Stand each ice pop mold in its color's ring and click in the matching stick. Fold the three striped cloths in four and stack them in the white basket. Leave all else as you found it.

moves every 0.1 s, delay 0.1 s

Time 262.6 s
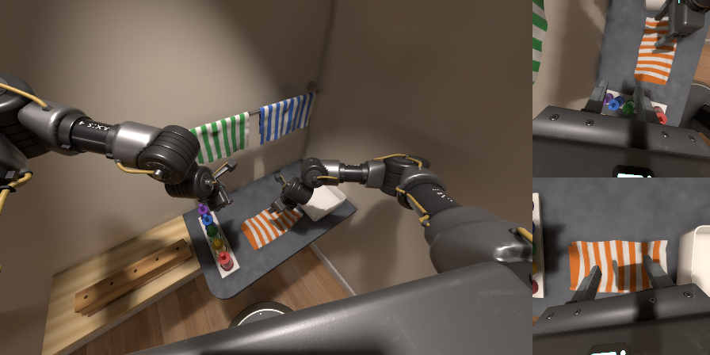C549 R510666354471590532573499568071e592590329 L467619337515586549549537421044e402533310 E489549

R495499493502511503500 L493483496505501499500
R496500495502508502500 L494488497504501500500
R498500498501504501500 L497494498
R499500500500501500504 L499497500501500500504
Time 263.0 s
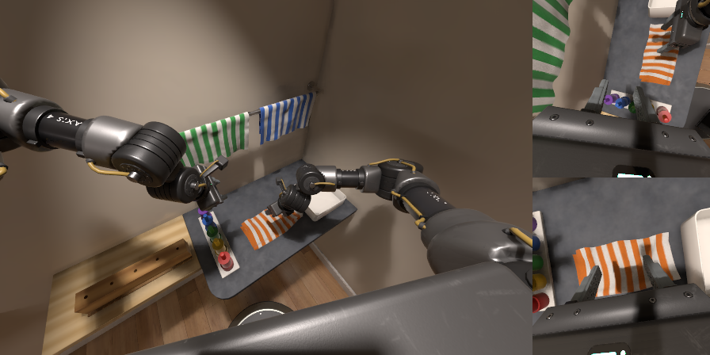C549 R508666351474588539583500556071e589593329 L463612335516582555548542423044e398529308 E489549

hold
R500499500
R500499499500500500497
L500500499500500500504
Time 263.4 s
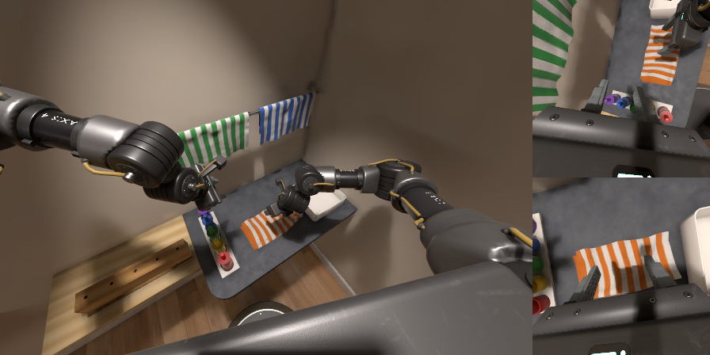C549 R508666351474588539583500555075e589593329 L463611335516582555548543423044e398528307 E489549

R500500500 L500500499500500500497
hold
hold
hold
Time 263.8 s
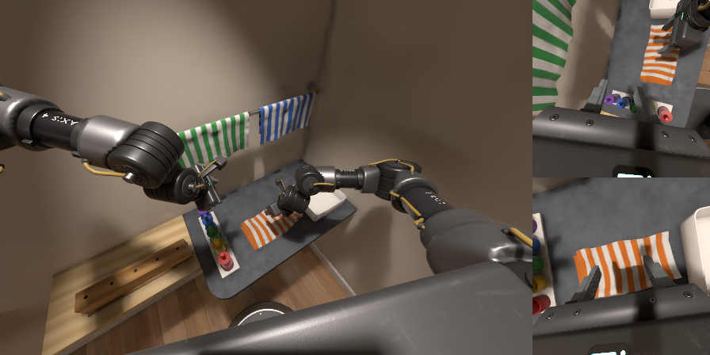C549 R508666351474588539583500555072e589593329 L463611335516582555548543423045e398528307 E489549

R500506500 L500500500
R499513500
R499522500500499500500e501510494
R498526500e500512493
R498529500500499500500e499514492
